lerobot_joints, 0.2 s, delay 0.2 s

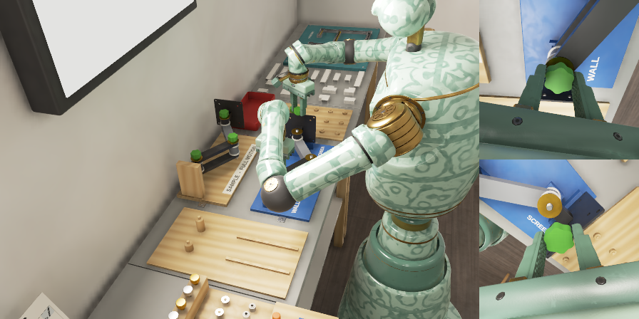R joints 72 34 -63 114 130 -141 -115, 429 -146 178, 0 -1 -100, 88 -48 1, 33. L joints 63 32 -65 114 114 -133 -155, 415 125 112, 0 0 -100, -100 10 0, 33. Torso joints 332. Base. Camera -27 1202 1018, 38 -71 -59, -91 -41 -8
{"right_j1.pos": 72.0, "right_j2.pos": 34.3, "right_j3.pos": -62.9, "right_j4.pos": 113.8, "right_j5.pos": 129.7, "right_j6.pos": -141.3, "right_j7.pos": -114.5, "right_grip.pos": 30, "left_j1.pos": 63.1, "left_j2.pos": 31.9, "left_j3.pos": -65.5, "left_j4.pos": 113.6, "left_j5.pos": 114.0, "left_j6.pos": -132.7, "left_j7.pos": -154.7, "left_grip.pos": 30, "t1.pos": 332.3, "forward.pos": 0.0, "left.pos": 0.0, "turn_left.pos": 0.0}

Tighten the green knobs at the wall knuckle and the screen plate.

{"right_j1.pos": 68.6, "right_j2.pos": 32.3, "right_j3.pos": -64.0, "right_j4.pos": 114.6, "right_j5.pos": 124.3, "right_j6.pos": -139.0, "right_j7.pos": -122.7, "right_grip.pos": 21, "left_j1.pos": 62.8, "left_j2.pos": 31.9, "left_j3.pos": -65.3, "left_j4.pos": 113.4, "left_j5.pos": 113.7, "left_j6.pos": -132.5, "left_j7.pos": -155.0, "left_grip.pos": 1, "t1.pos": 332.9, "forward.pos": 0.1, "left.pos": 0.0, "turn_left.pos": 0.0}
